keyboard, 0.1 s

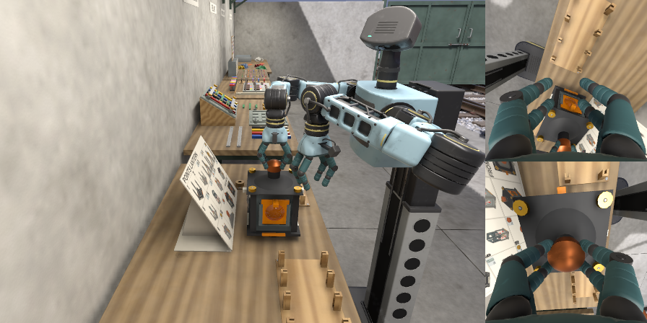R 106 429 997, 1 100 0, 99 -1 -10, 35, tips 19 -25 130, 19 26 130, -19 27 131, -19 -26 131. L 185 380 765, 1 100 0, -94 1 -35, 38, tips 19 27 131, 19 -27 131, -19 -26 131, -19 27 131. Base. Camera 676, 0 39 92, 100 0 0

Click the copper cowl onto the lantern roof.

R> f2 x15
